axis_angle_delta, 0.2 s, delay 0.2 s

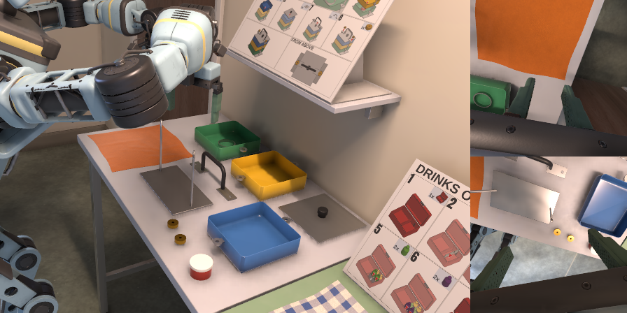R 447 -330 279, 1 0 -100, 50 -87 0, 110. L 552 103 178, 0 0 -100, 0 100 0, 40. Base. Camera -51 -1207 711, 52 71 -48, 83 -54 9

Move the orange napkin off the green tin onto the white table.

right position: -0.5 2.4 -1.4; rotation: 0.00 0.00 -1.00 2.0; gripper: 9.8
left position: 0.6 -1.1 -2.2; rotation: -0.01 0.00 -1.00 0.5
base: 0.0 0.0 0.0
